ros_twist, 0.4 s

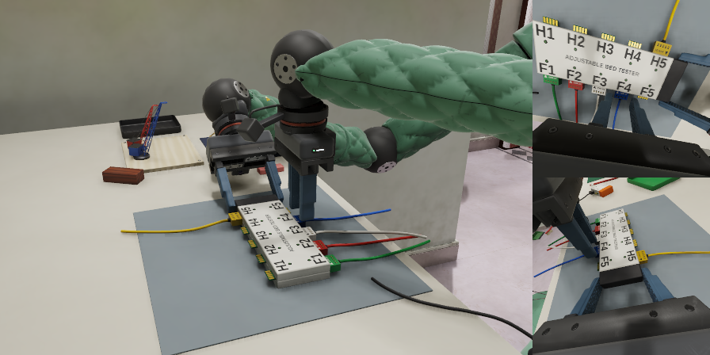R 887 -283 18, 16 80 -58, 98 -20 0, 70. L 856 -193 36, 1 0 -100, -20 -98 0, 30. Camera 1218 360 362, -44 -81 -39, -87 49 -2

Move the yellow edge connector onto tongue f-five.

right_twist: {linear: {x: 0.000, y: 0.000, z: 0.000}, angular: {x: 0.00, y: 0.00, z: 0.00}}
right_gripper: {position: 0.060}
left_twist: {linear: {x: 0.037, y: -0.001, z: 0.040}, angular: {x: -0.02, y: -0.01, z: -1.24}}
left_gripper: {position: 0.030}
